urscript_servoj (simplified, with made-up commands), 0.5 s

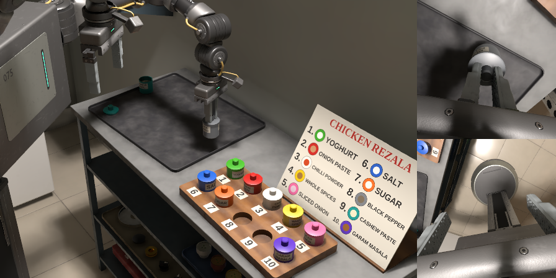R joints 145 1 -93 112 -61 49 -147, 315 26 498, 0 0 -100, 0 -100 0, 110. L joints 92 71 -110 107 -72 -5 107, 413 497 130, 0 0 -100, -31 -95 0, 16. Torso joints 830. Base. Camera 847 -1033 1110, -23 80 -56, 96 28 0
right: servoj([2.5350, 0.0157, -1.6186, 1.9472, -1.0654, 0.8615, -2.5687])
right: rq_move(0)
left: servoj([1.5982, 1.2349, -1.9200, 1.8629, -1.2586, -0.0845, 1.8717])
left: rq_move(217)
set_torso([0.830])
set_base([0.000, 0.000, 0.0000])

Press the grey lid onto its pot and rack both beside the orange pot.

right: servoj([2.5370, 0.0164, -1.6184, 1.9453, -1.0664, 0.8642, -2.5707])
left: servoj([1.7022, 0.9130, -1.9659, 1.8695, -1.2711, -0.0075, 2.1971])
left: rq_move(254)
set_torso([0.829])
set_base([0.000, 0.000, -0.0002])
